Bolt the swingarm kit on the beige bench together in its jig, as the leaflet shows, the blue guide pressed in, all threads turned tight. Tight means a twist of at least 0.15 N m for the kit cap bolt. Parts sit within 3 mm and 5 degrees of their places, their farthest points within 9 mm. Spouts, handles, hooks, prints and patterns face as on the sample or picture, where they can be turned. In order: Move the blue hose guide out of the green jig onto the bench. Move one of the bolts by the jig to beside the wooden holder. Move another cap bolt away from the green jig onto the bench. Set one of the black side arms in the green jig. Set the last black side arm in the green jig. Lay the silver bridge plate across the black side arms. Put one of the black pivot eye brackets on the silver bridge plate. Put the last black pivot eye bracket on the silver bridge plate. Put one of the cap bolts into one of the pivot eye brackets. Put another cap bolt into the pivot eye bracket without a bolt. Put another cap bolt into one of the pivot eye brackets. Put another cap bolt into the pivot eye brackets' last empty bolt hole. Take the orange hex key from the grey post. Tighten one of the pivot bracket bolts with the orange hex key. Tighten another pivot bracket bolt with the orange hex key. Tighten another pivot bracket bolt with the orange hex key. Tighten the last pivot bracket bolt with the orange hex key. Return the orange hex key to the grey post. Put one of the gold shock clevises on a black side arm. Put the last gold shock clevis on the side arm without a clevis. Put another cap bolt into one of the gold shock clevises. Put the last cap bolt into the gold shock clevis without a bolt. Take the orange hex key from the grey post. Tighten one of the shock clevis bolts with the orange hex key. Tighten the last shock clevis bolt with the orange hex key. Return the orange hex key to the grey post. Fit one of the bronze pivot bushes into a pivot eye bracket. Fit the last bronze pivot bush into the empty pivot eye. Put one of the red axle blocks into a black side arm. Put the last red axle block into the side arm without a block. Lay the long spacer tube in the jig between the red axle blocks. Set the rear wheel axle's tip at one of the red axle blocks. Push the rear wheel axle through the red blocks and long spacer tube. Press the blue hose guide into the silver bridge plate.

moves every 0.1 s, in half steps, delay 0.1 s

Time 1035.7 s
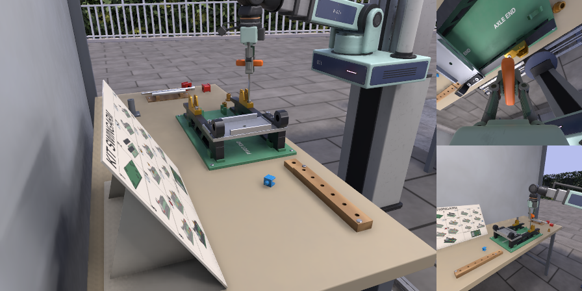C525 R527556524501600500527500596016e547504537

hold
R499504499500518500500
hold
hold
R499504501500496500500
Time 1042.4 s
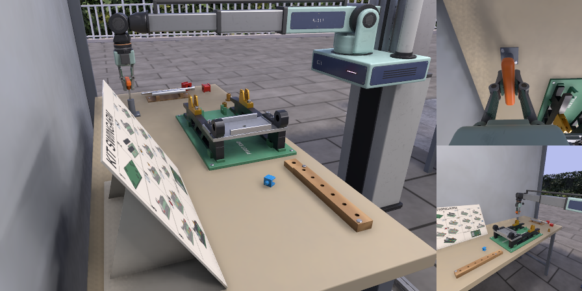C525 R413578559500600499594500533018e438521563

hold
hold
hold
R500490500
R500472500
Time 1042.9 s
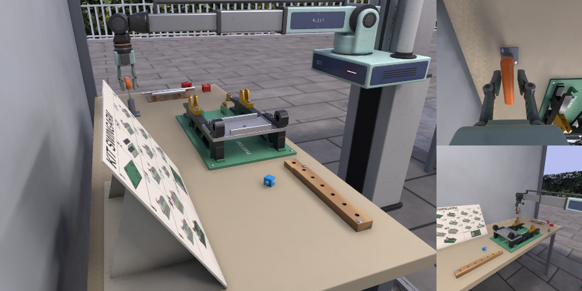C525 R413578559500600499594500533033e438521563

R500450500
R500434500
R504418501
R510404501497500500500
R537416505490500496500
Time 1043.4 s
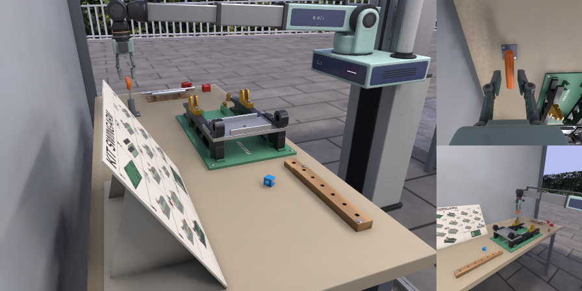C525 R413565559500600499594500533033e438512563

R572452509479500493500
R605494516470500488500
R622518519466500486500
R623528517466500486500
R623532517466500489500
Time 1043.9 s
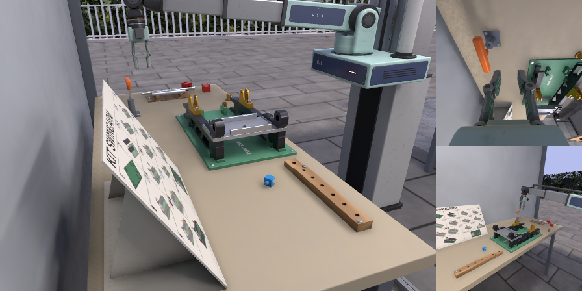C525 R431558561506598481594500533033e450505573

R622534516467500488500
R622538519467500488500
R620540517467498488500
R619540519469500489500
R619542519470500488500
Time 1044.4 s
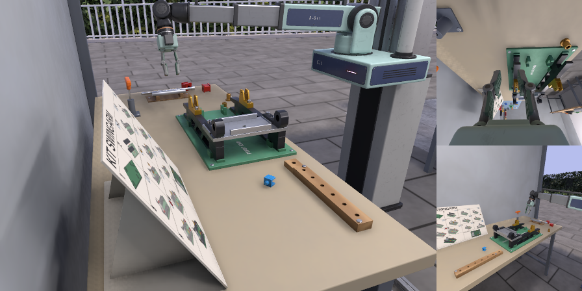C525 R458566565514590458594500533033e473515588

R618542517472500489500
R618546517472498489500
R618546517473498490500
R616550519476500490500
R613552519477500492500
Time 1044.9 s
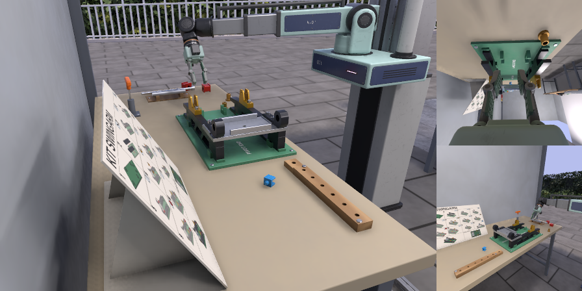C525 R484576568521577440594501533033e495530600

R605554516482500493500
R592554515489500494500
R568550511
R541542507499500499500
R516530504
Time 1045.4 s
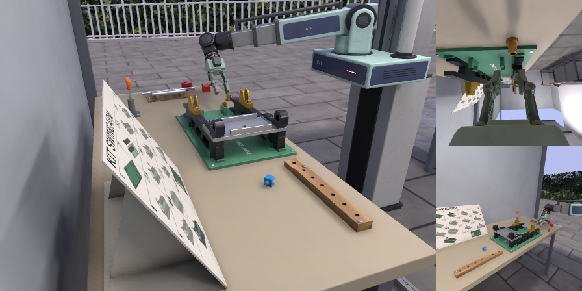C525 R504587571523569432594500533033e514543607

R504518501
hold
hold
hold
R500514500
R499530501
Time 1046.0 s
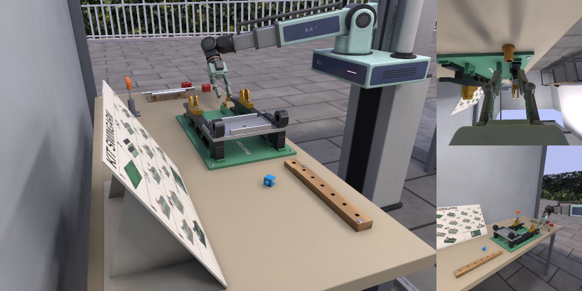C525 R505591571524569432594500533033e516547608

R499542501
R499544501
R500538500
R500530500
R500518500
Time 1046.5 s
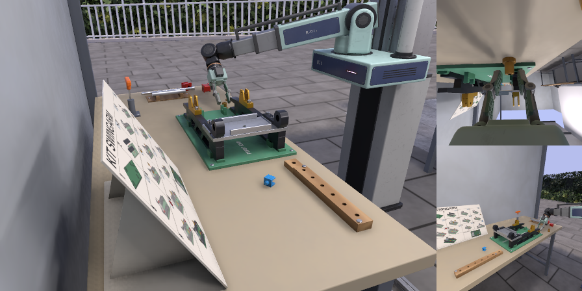C525 R505598571524569432594500533033e516553608

hold
hold
hold
R500500500500500500467
hold
hold
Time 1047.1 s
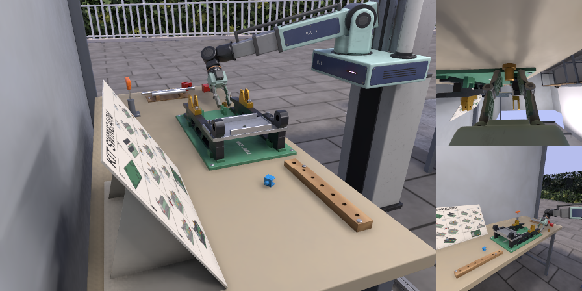C525 R505600571524569432594500533030e516555608

hold
hold
hold
R499490499
R499472499
R491446489500498503500
